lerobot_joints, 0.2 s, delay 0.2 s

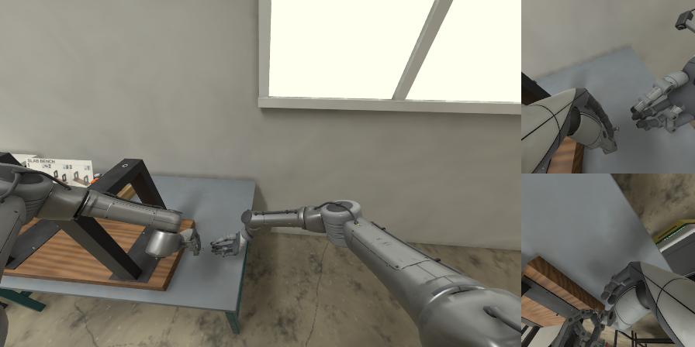R joints 62 14 -90 64 135 -32 105, 559 184 772, -15 99 1, -12 -1 -99, 18, tips 16 33 134, 25 68 135, 7 68 136, -11 43 72. L joints 75 57 -115 103 -155 37 -60, 548 251 769, -8 -23 -97, -98 -14 11, 0, tips 19 -44 122, 20 -57 124, 7 -48 68, -12 -47 61. Torso joints 777. Base. Head -2 37. Camera 143 -1 1489, 79 -3 -61, -4 -100 0
{"right_j1.pos": 62.4, "right_j2.pos": 14.5, "right_j3.pos": -90.4, "right_j4.pos": 64.1, "right_j5.pos": 134.9, "right_j6.pos": -32.2, "right_j7.pos": 104.9, "right_grip.pos": 18, "right_thumb_x.pos": 15.7, "right_thumb_y.pos": 33.2, "right_thumb_z.pos": 133.8, "right_index_x.pos": 25.3, "right_index_y.pos": 67.5, "right_index_z.pos": 135.2, "right_middle_x.pos": 6.8, "right_middle_y.pos": 68.1, "right_middle_z.pos": 135.8, "right_ring_x.pos": -10.8, "right_ring_y.pos": 43.4, "right_ring_z.pos": 71.5, "left_j1.pos": 74.8, "left_j2.pos": 56.9, "left_j3.pos": -114.7, "left_j4.pos": 103.5, "left_j5.pos": -154.8, "left_j6.pos": 36.5, "left_j7.pos": -60.0, "left_grip.pos": 0, "left_thumb_x.pos": 18.6, "left_thumb_y.pos": -43.9, "left_thumb_z.pos": 122.3, "left_index_x.pos": 20.1, "left_index_y.pos": -57.4, "left_index_z.pos": 124.1, "left_middle_x.pos": 7.2, "left_middle_y.pos": -48.0, "left_middle_z.pos": 68.4, "left_ring_x.pos": -11.5, "left_ring_y.pos": -46.6, "left_ring_z.pos": 60.6, "t1.pos": 776.7, "forward.pos": 0.0, "left.pos": 0.0, "turn_left.pos": 0.0, "pan.pos": -2.0, "tilt.pos": 37.4}

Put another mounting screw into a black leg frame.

{"right_j1.pos": 62.5, "right_j2.pos": 14.6, "right_j3.pos": -91.5, "right_j4.pos": 65.9, "right_j5.pos": 135.0, "right_j6.pos": -28.7, "right_j7.pos": 106.6, "right_grip.pos": 18, "right_thumb_x.pos": 15.9, "right_thumb_y.pos": 33.0, "right_thumb_z.pos": 133.8, "right_index_x.pos": 25.3, "right_index_y.pos": 67.6, "right_index_z.pos": 135.1, "right_middle_x.pos": 6.8, "right_middle_y.pos": 68.0, "right_middle_z.pos": 135.8, "right_ring_x.pos": -10.8, "right_ring_y.pos": 43.5, "right_ring_z.pos": 72.0, "left_j1.pos": 74.7, "left_j2.pos": 56.8, "left_j3.pos": -114.6, "left_j4.pos": 103.4, "left_j5.pos": -154.8, "left_j6.pos": 36.6, "left_j7.pos": -59.9, "left_grip.pos": 0, "left_thumb_x.pos": 18.5, "left_thumb_y.pos": -49.6, "left_thumb_z.pos": 120.1, "left_index_x.pos": 20.7, "left_index_y.pos": -52.5, "left_index_z.pos": 121.7, "left_middle_x.pos": 7.2, "left_middle_y.pos": -48.0, "left_middle_z.pos": 69.1, "left_ring_x.pos": -11.5, "left_ring_y.pos": -46.6, "left_ring_z.pos": 60.5, "t1.pos": 776.7, "forward.pos": 0.1, "left.pos": -0.1, "turn_left.pos": 0.0, "pan.pos": -2.0, "tilt.pos": 37.4}
